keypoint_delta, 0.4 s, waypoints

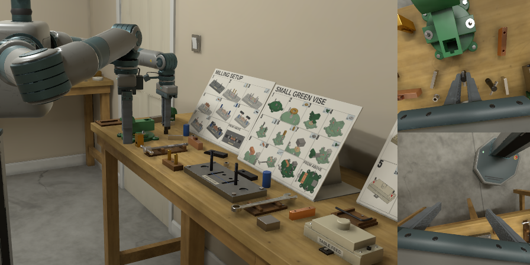R -191 347 1284, 0 100 0, -17 0 99, 128. L -127 487 1971, 0 100 0, -41 0 91, 15. Base. Camera 535, 1 26 97, 100 -2 0

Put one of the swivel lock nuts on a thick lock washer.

R500500500 L483387497505499485496499513 B500500500
